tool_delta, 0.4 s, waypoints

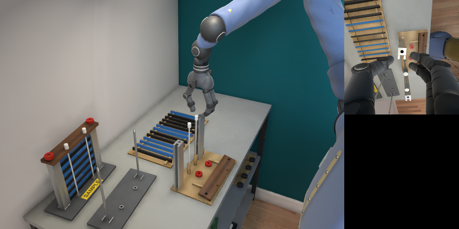R 100 637 1085, -1 100 0, 78 1 -62, 39, tips 0 -32 176, 15 30 178, -15 30 178. Base. Camera 907, -1 52 86, 100 2 0

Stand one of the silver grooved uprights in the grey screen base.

R508501550499501499501t500500500i500500500m500500500 B500500500
